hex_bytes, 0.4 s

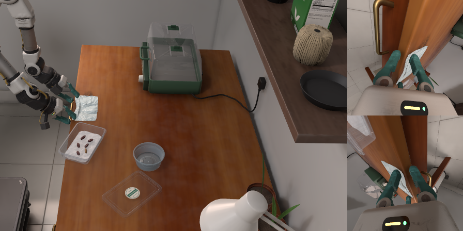R -287 1138 1268, 68 70 19, -71 70 -6, 19. L -296 1137 1396, 71 70 -1, 70 -71 6, 20. Camera 1141, 6 65 76, 100 -9 0

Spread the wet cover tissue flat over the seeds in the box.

80682280484E7FA803DBD8037DE8067D680F815DC7
